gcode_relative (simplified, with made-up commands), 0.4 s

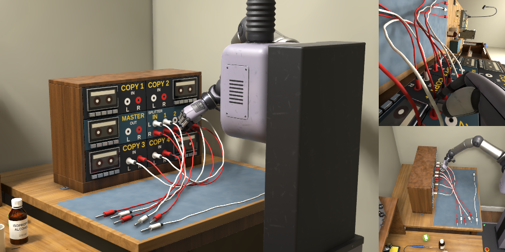R 602 -276 951, 67 4 -74, -6 100 0, 0, tips 16 33 105, 13 47 106, 5 37 54, -8 34 48. Base. Camera -802 1023 1334, 71 -68 -19, -69 -73 0

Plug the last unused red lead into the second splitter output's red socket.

G91 G1 X-8.5 Y0.4 Z0.0
M100 (thumb) -2.3 -21.2 7.0
M100 (index) -3.7 19.5 7.1
M100 (middle) 0.0 -1.0 5.3
M100 (ring) 0.0 -1.1 5.1
